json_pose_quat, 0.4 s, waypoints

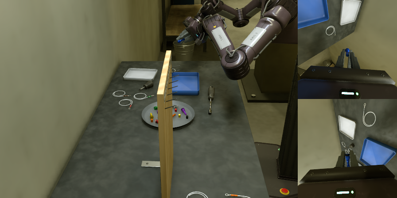R 532 -17 199, 64 47 -61, -63 -14 -76, 15. L 501 13 218, 74 -44 -51, 63 19 76, 18. Base. Camera 210 1583 737, 27 -84 -48, -96 -28 -5
{"right": {"position": [0.532, -0.017, 0.199], "rotation": [0.416, -0.741, 0.507, -0.146], "gripper": 0.015}, "left": {"position": [0.501, 0.013, 0.218], "rotation": [0.479, 0.625, 0.602, 0.130], "gripper": 0.018}, "base": [0.000, 0.000, 0.000]}

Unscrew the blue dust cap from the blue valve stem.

{"right": {"position": [0.532, -0.018, 0.199], "rotation": [0.415, -0.743, 0.505, -0.146], "gripper": 0.000}, "left": {"position": [0.502, 0.013, 0.218], "rotation": [0.380, 0.821, 0.280, 0.322]}}
